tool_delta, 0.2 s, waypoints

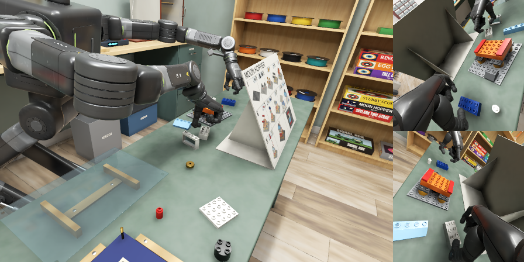R 62 376 713, -1 100 0, 84 0 54, 25, tips 16 19 107, 16 75 108, 6 43 74, -10 40 66, -21 39 60. L 191 356 1031, 0 100 0, -42 0 91, 25, tips 17 -19 106, 17 -75 107, 7 -43 74, -10 -40 66, -21 -39 60. Base. Camera 1173, 4 49 87, 100 -8 0

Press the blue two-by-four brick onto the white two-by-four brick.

R500500515500500500498t500502500i500497500m500500500r500500500l500500500 L500500500500500500500t500499500i500500500m500500500r500500499l500500500 B500500500
